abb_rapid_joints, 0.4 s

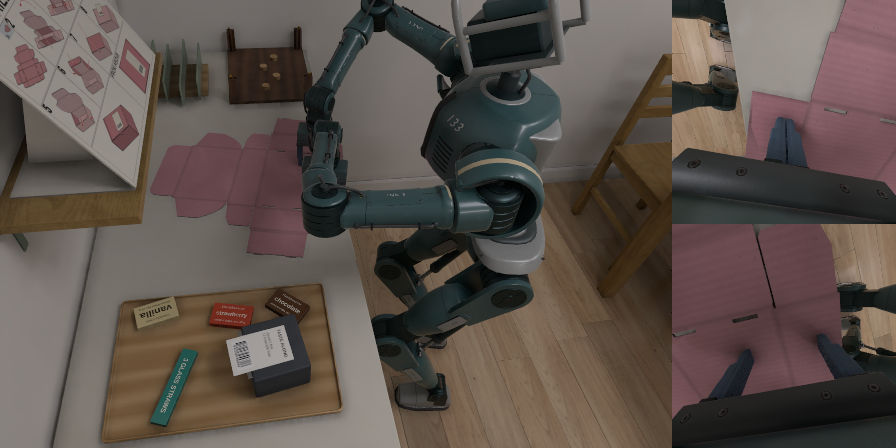R joints 102 38 -122 109 92 -64 -24, 420 -163 15, 0 0 -100, -100 -4 0, 84. L joints 86 12 -100 99 84 -80 0, 386 -18 21, 1 1 -100, 100 2 1, 0. Torso joints 334. Base. Camera 309 908 953, 3 -67 -74, -99 -11 6
T_ROB_R: MoveAbsJ [102.4,37.9,-121.8,109.2,91.6,-64.2,-24.2], vmax, fine, tool0;
T_ROB_R: g_MoveTo 83.7;
T_ROB_L: MoveAbsJ [86.1,11.8,-100.4,99.3,83.9,-80.3,-0.2], vmax, fine, tool0;
T_ROB_L: g_MoveTo 0.1;
Set_torso [333.9];
Set_base [0.0,0.0,0.0];

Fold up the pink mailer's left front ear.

T_ROB_R: MoveAbsJ [101.6,37.6,-122.0,108.5,91.1,-63.6,-24.5], vmax, fine, tool0;
T_ROB_R: g_MoveTo 84.0;
T_ROB_L: MoveAbsJ [88.5,13.4,-98.1,99.2,87.0,-83.0,-2.5], vmax, fine, tool0;
T_ROB_L: g_MoveTo 5.0;
Set_base [-0.1,-0.1,0.0];
